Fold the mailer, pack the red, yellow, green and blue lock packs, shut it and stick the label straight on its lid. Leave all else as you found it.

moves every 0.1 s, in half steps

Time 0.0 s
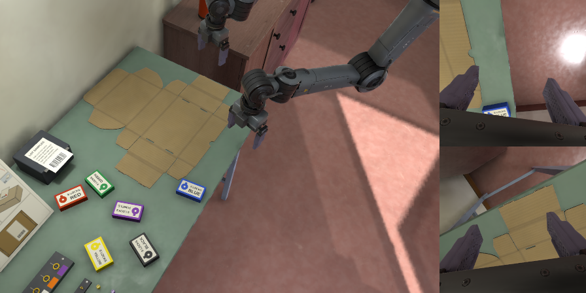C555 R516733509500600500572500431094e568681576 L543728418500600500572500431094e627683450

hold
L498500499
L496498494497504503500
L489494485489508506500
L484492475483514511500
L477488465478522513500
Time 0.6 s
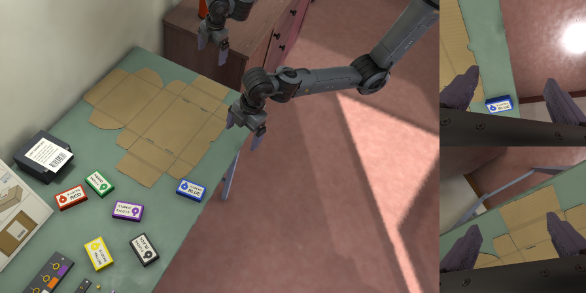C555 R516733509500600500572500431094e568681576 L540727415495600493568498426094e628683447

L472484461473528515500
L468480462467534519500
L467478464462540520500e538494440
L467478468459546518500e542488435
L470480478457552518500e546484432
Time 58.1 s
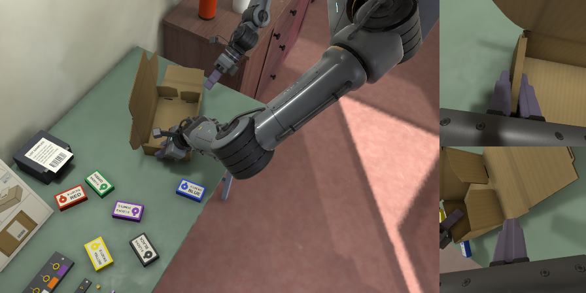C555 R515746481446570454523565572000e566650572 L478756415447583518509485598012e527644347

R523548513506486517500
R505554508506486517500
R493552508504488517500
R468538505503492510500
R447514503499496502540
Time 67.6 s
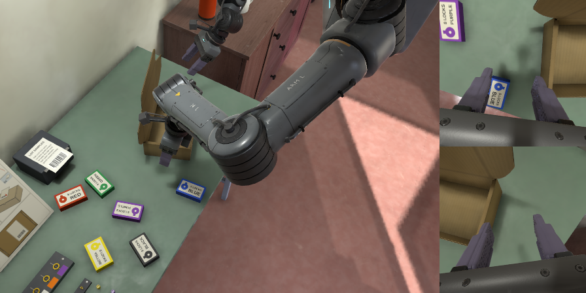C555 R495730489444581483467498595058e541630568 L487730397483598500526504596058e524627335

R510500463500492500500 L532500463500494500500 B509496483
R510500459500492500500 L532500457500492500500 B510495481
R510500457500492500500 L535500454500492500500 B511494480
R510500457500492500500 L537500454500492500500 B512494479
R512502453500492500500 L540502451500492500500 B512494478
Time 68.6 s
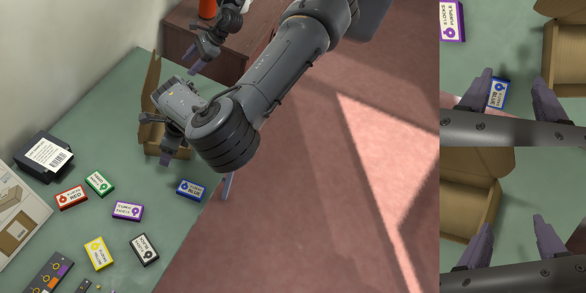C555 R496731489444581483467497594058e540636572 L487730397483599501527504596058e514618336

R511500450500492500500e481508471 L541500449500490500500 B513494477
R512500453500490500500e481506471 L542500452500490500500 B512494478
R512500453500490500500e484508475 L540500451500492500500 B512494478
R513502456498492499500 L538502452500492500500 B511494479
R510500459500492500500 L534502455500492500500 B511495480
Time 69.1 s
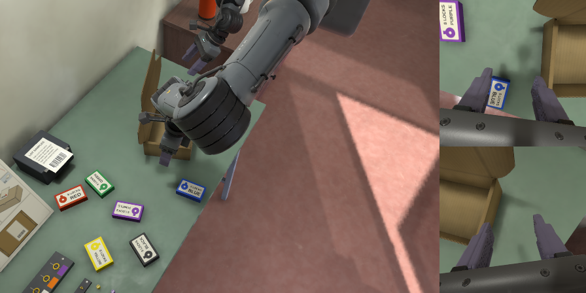C555 R495731489444581482467498594058e540639574 L487731397483598500526504596058e509611339

R509500461500492500500 L533500459500492500500 B510495482
R508500462500494500500 L530498462500494500500 B509496483
R508500469500494500500 L528500466500494500500 B509496485
R509500471500494500500 L524500471500494500500 B508496487
R505500476500496500500 L520500476500496500500 B506497488
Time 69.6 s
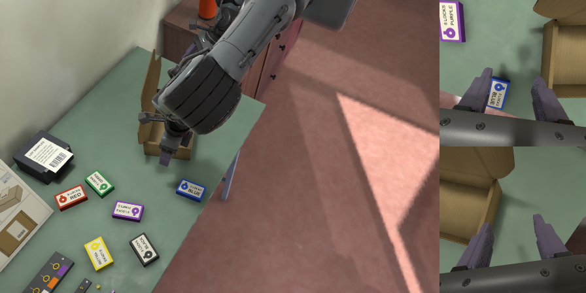C555 R495730489444581482467498594058e540641576 L487730397483598500526505596058e505605344

R506500479500496500500 L519500477500496500500 B505498490
R505500482 L514500480 B504498492
R502500490500498500500 L507500488 B503498495
R502500494 L507502494 B502499497
L503500497500498500500
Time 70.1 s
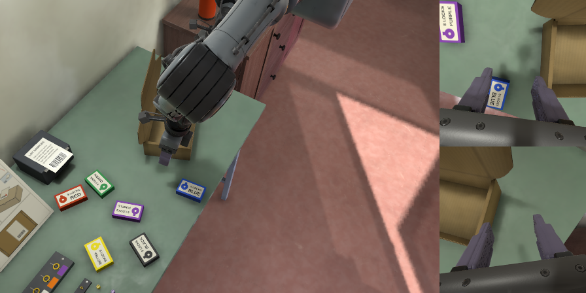C555 R495730490444581483467497594058e541642576 L487731397483598500527504596058e503603347

R500500496
L500500500
hold
hold
hold
R493494502497490501506 L514510491500502496500
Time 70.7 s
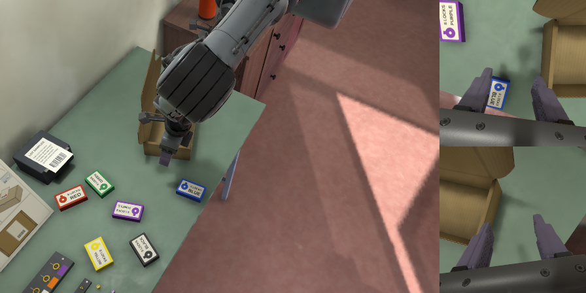C555 R495730489444581483467498594058e541643576 L487730397482598500526505596058e503603346

R486488503496480500500 L531520482499504491500
R480484507496472500500 L544528474500504489500
R476482508493466502500 L553532469501504487500
R473480509492462503500 L559536465499506485500
R474478507493462502500 L556534466499506485500
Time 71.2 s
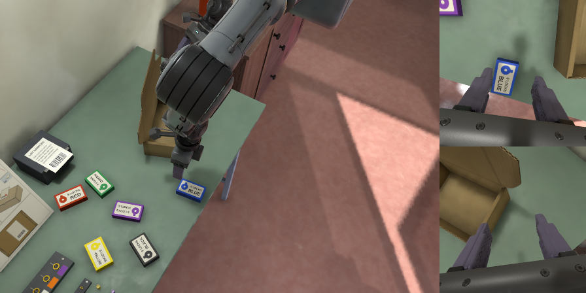C555 R490726490450579464443502582064e539632582 L499738390494600500531502595058e502604347

R474478507493462502500 L544526474498504489500
R474480507491462501500 L531518482498504493500
R476480508491462501500 L514510491
R474480507493464502500 L503502497501500498500
R474480505493464502500 L500500500
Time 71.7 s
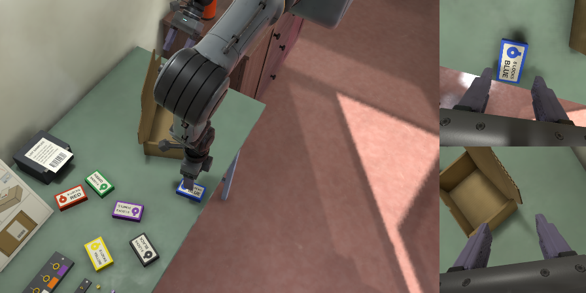C555 R483721492464575444420506559064e537623584 L506743386500600500534500594058e501606347

R474480505491462501500
R474480507490462503500
R474480507492464503500
R474478505493462502500
R476480506493464502500
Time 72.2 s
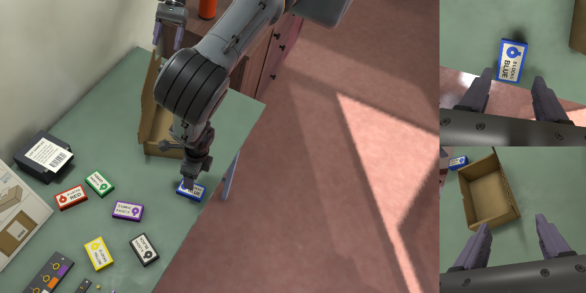C555 R475715494488569429403507523064e532618580 L506743386500600500533500594058e501606347

R481484505493472502500
R488490504496480500500
R494496500
hold
hold
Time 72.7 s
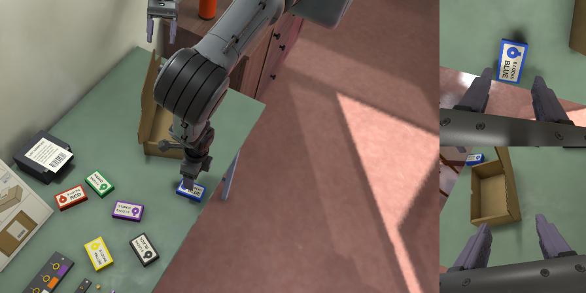C555 R472712495499567426401507508064e529616575 L506743386500600500533500594058e501606347

hold
hold
hold
R500498500 L500498500
hold
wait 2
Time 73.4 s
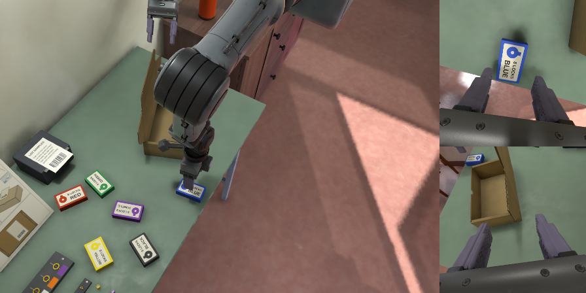C555 R472712495498567425401507508064e529616575 L506742386500600500533500594058e501606347

L496524499
L495550496500502500496
L494572498
L496580499500502500500
L498560499
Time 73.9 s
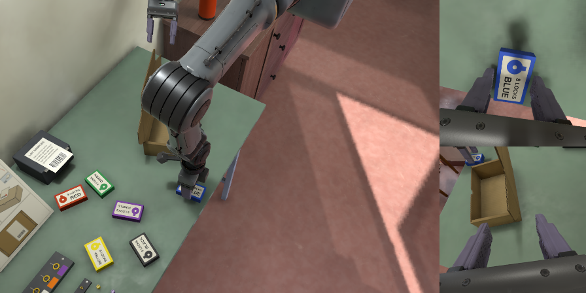C555 R472712495498567426401507508064e529616575 L505759385500600500535500594054e496618352

L500532500500500500496
L500512500
L500502500500500500496
L500500500
L500500500500500500496
L500494500
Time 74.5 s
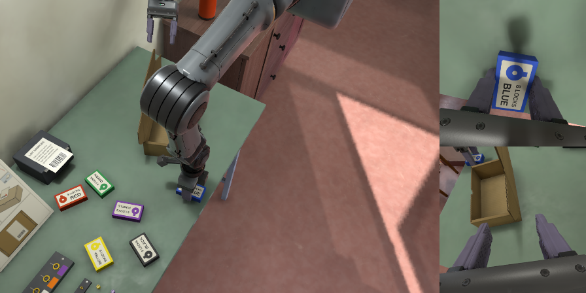C555 R472712495498567426401507508064e529616575 L505761385500600500535500594047e494622354

L500472500
L499448497499498502500
L498438499500484500500
L499438502500470500500
L496442505500464500500
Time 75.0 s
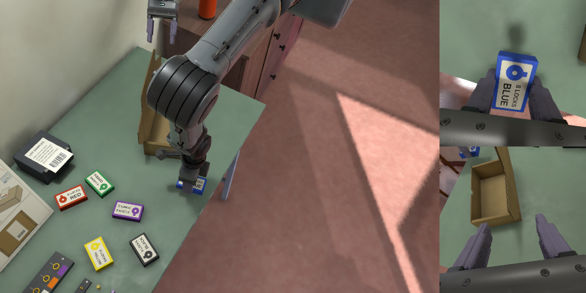C555 R472712495498567425401507508064e529616575 L505750385500600500527500596047e499611349

L489448511500464500500
L481460521500464500500
L476470529500462500500
L468478537500462500500
L464482544500464500500
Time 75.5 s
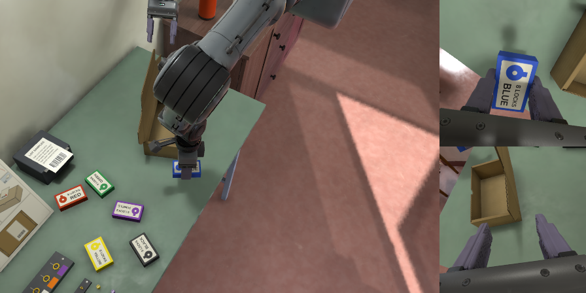C555 R472712495498567425401507508064e529616575 L499738391500600500488500599047e501605347

L464486548501464498500
L470490550501464498500
L479494554500464500500
L487496557500462500500
L492498559500462500500
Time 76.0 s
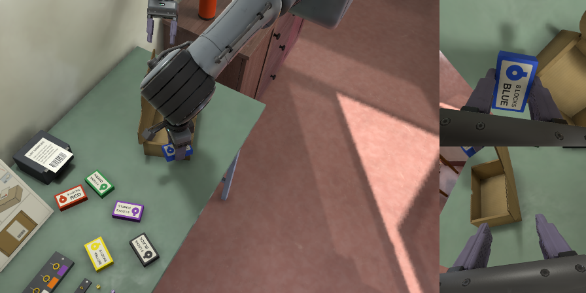C555 R472712495498567426401507508064e529616575 L492735406500600500454500589047e495611352

L498498561500464500500e464532531
L497500563500464500500
L497500563500464500500
L500500560498462499500
L500500562500462500500
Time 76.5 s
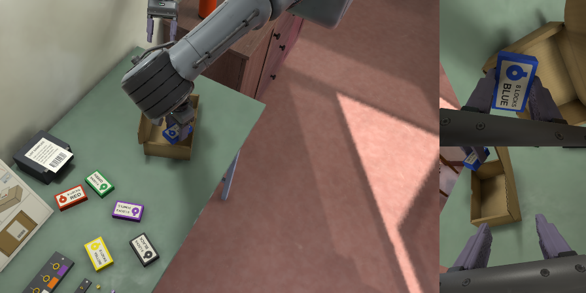C555 R472712495498567426401507508064e529616575 L491735423500600500427500568047e485621361

L497500563500464500500
L497500563500464500500
L500500562500462500500
L500500562500462500500
L500500562500462500500
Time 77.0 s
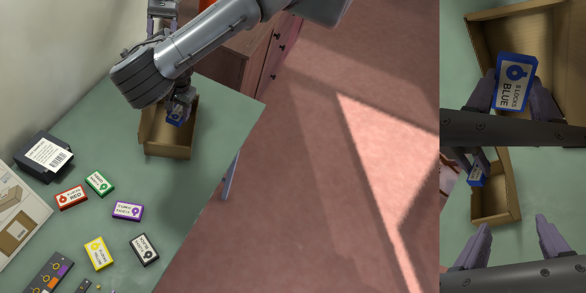C555 R472712495498567426401507508064e529616575 L491735440500600500408500538047e477631375

L498500561500464500500
L498508555500464500500
L499518547500466500500e485526550
L502542533500478500500e493528540
L500566523500490500500
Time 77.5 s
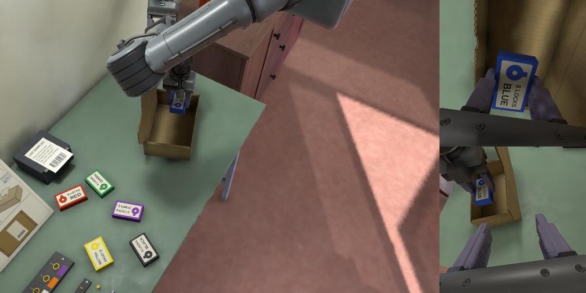C555 R472712495498567426401507508064e529616575 L491740454500600500400500509047e472639388

L500586511
L501594503
L501570498
L498536499
L498516499
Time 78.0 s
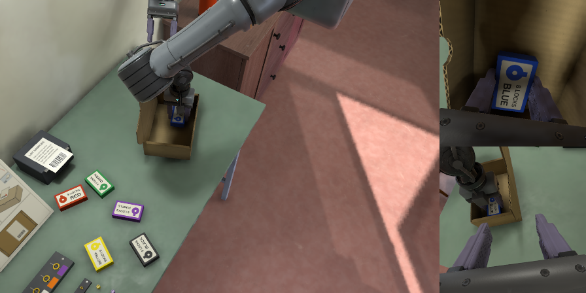C555 R472712495499567426401507508064e529616575 L491759455500600500400500508047e476648393

L500508500500500500511
R500500500 L502504501
hold
hold
hold
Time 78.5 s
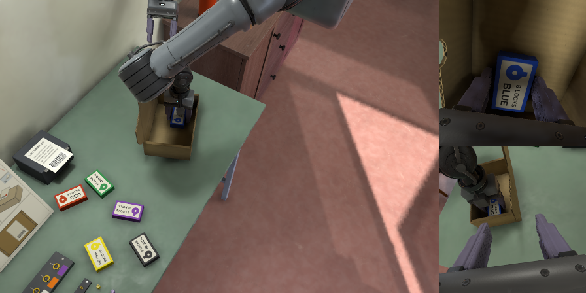C555 R472712495498567426401507508064e529616575 L491760455500600500400500508058e476648394

hold
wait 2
L500472500
L500442500e488472487
L496418499e482462485
L499406497500498500500e483458483
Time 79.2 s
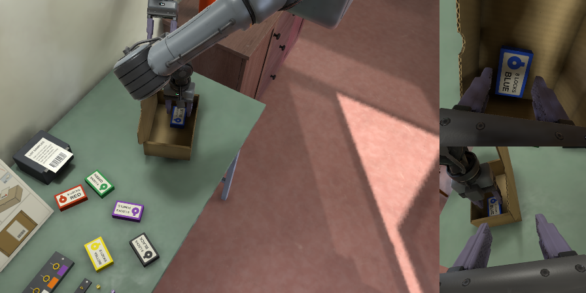C555 R472712495498567425401507508064e529616575 L491752455500600500400500508058e474643391

L500414489500490500500
L497432473500484500500
L491460441498478499500
L487482411498476499500
L487494396501476498500
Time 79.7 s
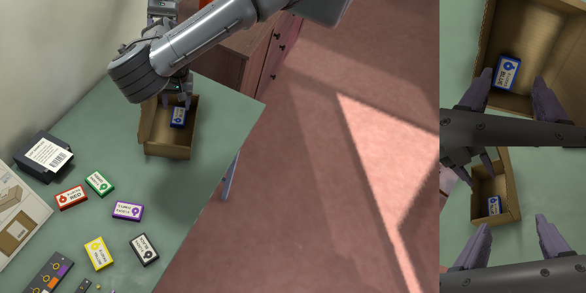C555 R472712495498567426401507508064e529616575 L489733443500600500400500492058e476632377

L485498395501478498500
L483500395500478500500
L484498397500478500500
L487498396500478500500
L485500395500478500500
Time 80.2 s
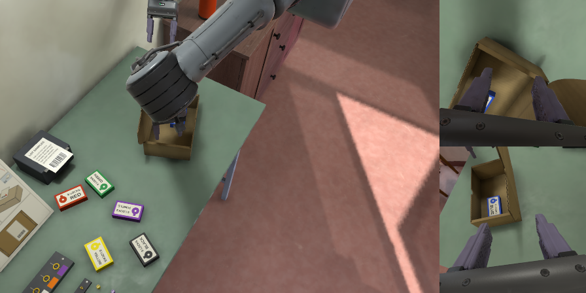C555 R472712495498567425401507508064e529616575 L485733414500600500404500471058e490616356

L485500395500478500500
L481500398500478500500
L464504409500476500500
L443508425499474502500
L421514454500474500500
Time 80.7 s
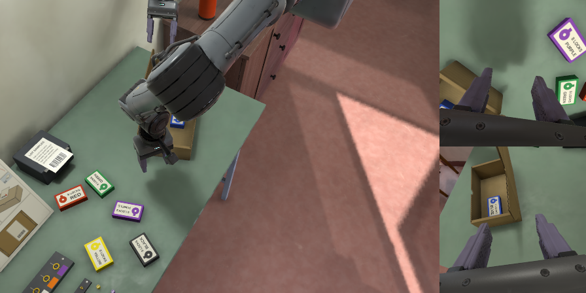C555 R472712495498567425401507508064e529616575 L476734388500600500413500450058e499604349

L407520481500476500500
L398522497500476500500
L397522501500476500500
L399522502500478500500
L402520503499480502500e456540543
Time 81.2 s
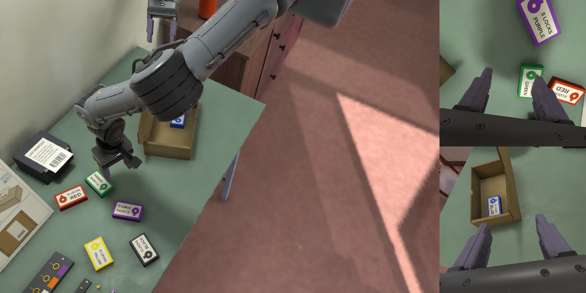C555 R472712495498567426401507508064e529616575 L449740385501600501427501432058e490615356

L422516502497484501500
L444510502499488502500
L475506499500494500500
hold
hold
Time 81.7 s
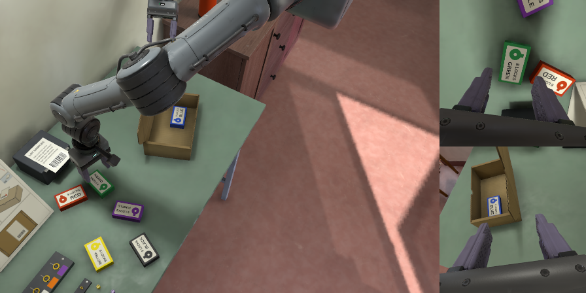C555 R472712495498567426401507508064e529616575 L436742386500600500434500425058e484620362

hold
L500524500
L499550497500502500496
L501574498
L500582500
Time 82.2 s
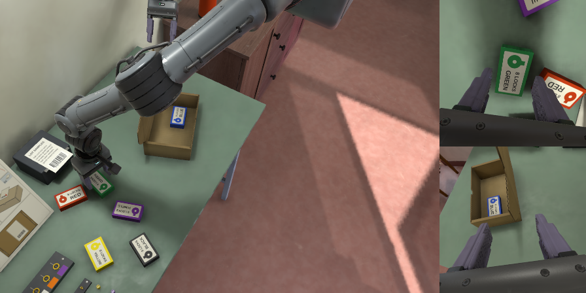C555 R472712495498567426401507508064e529616575 L436755385501600500433501426058e482627367

L502560501
L500532500499502502500
L499512497499502502496
L500502500500500500500
L500500500500500500496
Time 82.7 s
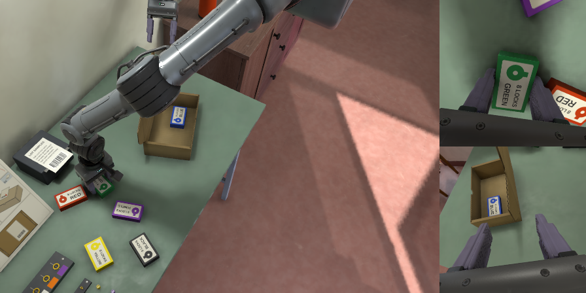C555 R472712495498567426401507508064e529616575 L436761385500600500433500426048e481633371

hold
L500500500500500500496
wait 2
L500472500
L500444500
L499422497500508500506
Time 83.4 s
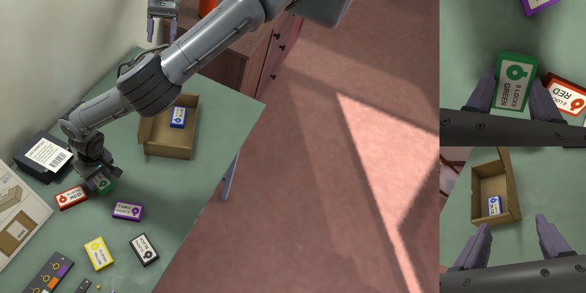C555 R472712495498567426401507508064e529616575 L436755385500600500432500426047e482629368

L507414498500516500500
L528428500500518500500
L553452501501520498500
L579472501501520498500
L597484499500520500500
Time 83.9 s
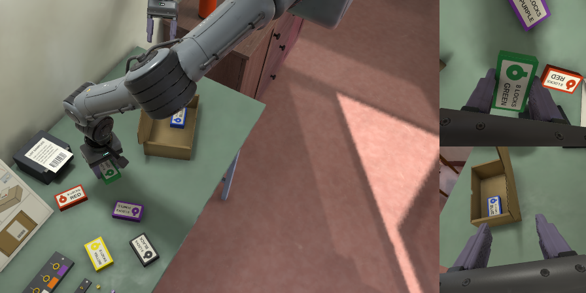C555 R472712495498567425401507508064e529616575 L447738385500600500421500439047e489615356

L606490498500522500500
L605490500501522498500
L600490502501520498500
L593490508500520500500
L573492528500520500500
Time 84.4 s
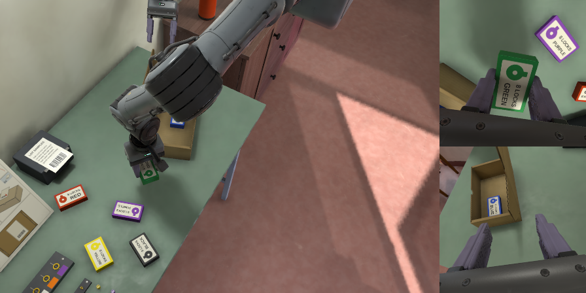C555 R472712495499567425401507508064e529616575 L475735386500600500410500456047e499605349

L553494553500520500500
L531498581500520500500
L518500597501520498500
L513500604501520498500
L513500604500520500500e450552545
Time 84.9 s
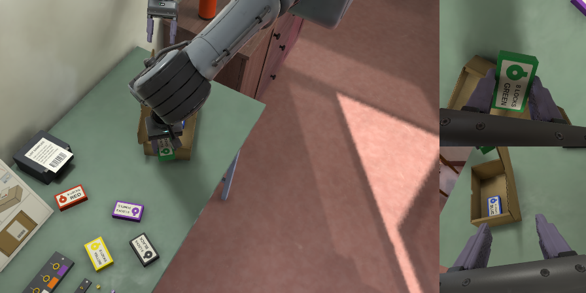C555 R472712495498567426401507508064e529616575 L484735408500600500403500474047e493614353

L515500605500522500500
L513500604500522500500
L516502603500520500500
L516500603500520500500
L514500602500522500500
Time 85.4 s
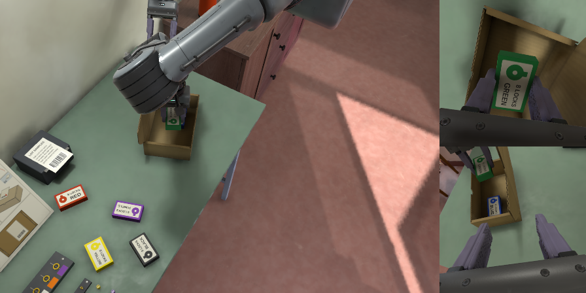C555 R472712495499567426401507508064e529616575 L488735437500600500400500494047e479629371

L514504598500520500500e458546593
L513520578500516500500
L507540554500510500500
L505568526500506500500
L503584510
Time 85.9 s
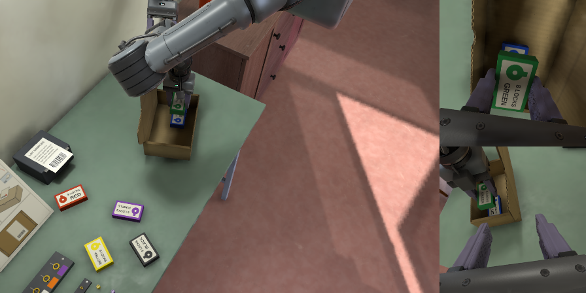C555 R472712495499567426401507508064e529616575 L490744455500600500400500508047e473641390

L500568500
L499538497
L499518497
L500508500500500500511
hold
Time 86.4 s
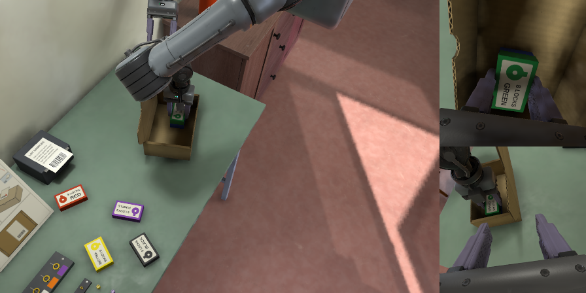C555 R472712495498567426401507508064e529616575 L490755455500600500400500508047e475646392

hold
hold
hold
hold
L500472500
L500442500
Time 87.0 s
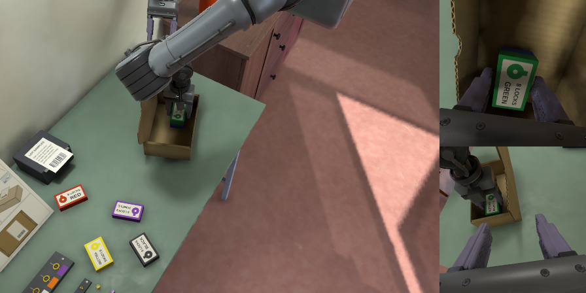C555 R472712495498567426401507508064e529616575 L491752455500600500400500508058e475645391

L498422499500504500500e483462489
L498414493500508500500
L494432466500514500500
L489460434498518499500
L489482408498520499500
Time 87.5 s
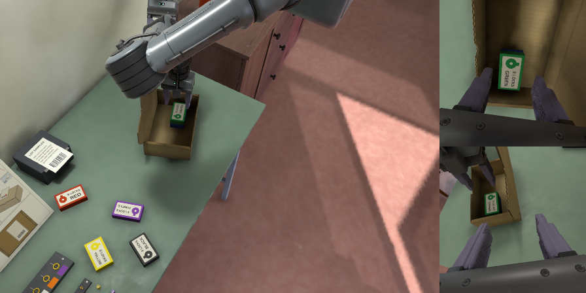C555 R472712495498567426401507508064e529616575 L489734448500600500402500518058e474634382

L486494398500520500500
L485500394500520500500
L485500394500520500500
L484500393500520500500
L484500393500520500500
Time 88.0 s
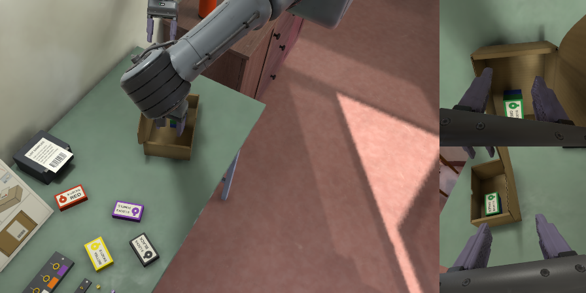C555 R472712495498567425401507508064e529616575 L485733419500600500407500536058e487618359

L484498393500520500500
L484498393500520500500
L476500396500520500500
L464504405500522500500
L439508425500522500500
